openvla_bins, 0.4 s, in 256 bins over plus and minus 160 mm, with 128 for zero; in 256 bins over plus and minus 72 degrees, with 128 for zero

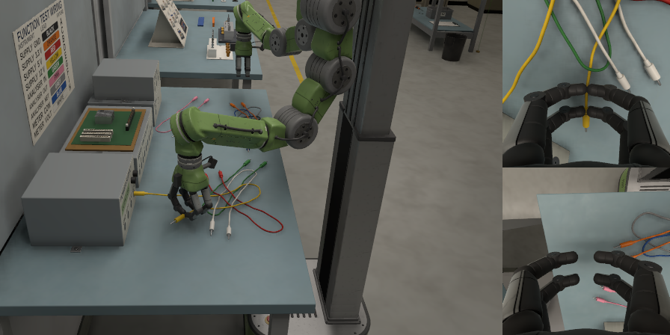R -36 -378 2073, -4 87 49, 6 49 -87, 20, tips 18 -18 131, 18 18 130, -18 18 130, -18 -18 130. L -158 121 1311, -5 87 49, 74 36 -57, 0, tips 18 8 131, 18 -7 131, -18 -8 131, -18 9 131. Base. Camera 781, 5 -87 -49

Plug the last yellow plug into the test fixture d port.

128 128 128 128 128 128 41 128 128 128 128 128 128 128 128 128 128 128 128 128 115 125 128 129 129 0 128 128 128 128 128 128 128 128 128 128 128 128 128 128 128
